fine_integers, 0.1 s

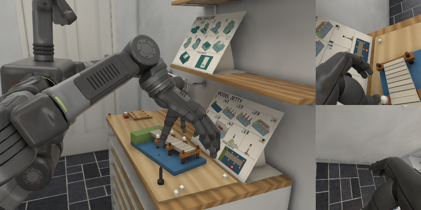R 400 -423 1053, 0 0 -100, 91 -42 0, 96, tips 15 -12 123, 21 106 124, 4 106 125, -13 107 122, -28 104 102. L 570 65 878, 0 0 -100, -63 77 1, 42, tips 16 -18 124, 24 -75 125, 6 -75 125, -10 -40 66, -21 -39 59. Base. Camera 242 -919 1295, 18 95 -27, 98 -18 0
40002,-42293,105291,-26480,-16879,8,9600,1496,-1203,12307,2110,10564,12424,396,10633,12532,-1253,10668,12163,-2814,10436,10223,57018,6537,87830,10542,-29564,-78,4178,1573,-1845,12441,2378,-7523,12525,621,-7523,12517,-1018,-4003,6584,-2149,-3867,5922,0,0,0

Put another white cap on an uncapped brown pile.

40005,-42283,105268,-26489,-16885,12,9600,1492,-1200,12307,2112,10562,12425,393,10631,12533,-1256,10666,12164,-2815,10434,10224,57119,6449,88310,10546,-29561,-69,4245,1548,-1845,12430,2376,-7563,12539,616,-7616,12486,-1029,-4067,6525,-2119,-3871,5925,-9,-6,1
